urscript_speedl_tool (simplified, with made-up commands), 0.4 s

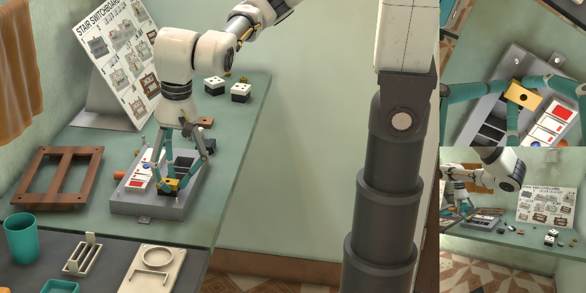R -96 718 1119, -5 100 2, -98 -6 20, 21, tips 0 -13 198, 17 10 199, -17 9 199. Base. Camera 779, 0 49 87, 100 1 0

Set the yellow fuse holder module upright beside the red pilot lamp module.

speedl(in_tool([0.000, 0.000, 0.000, 0.00, 0.00, 0.00]), a=5)
rq_move(201)
set_thumb([0.000, -0.026, 0.003])
set_index([0.015, 0.010, 0.001])
set_middle([-0.015, 0.008, 0.001])
set_base([0.000, 0.000, 0.000])
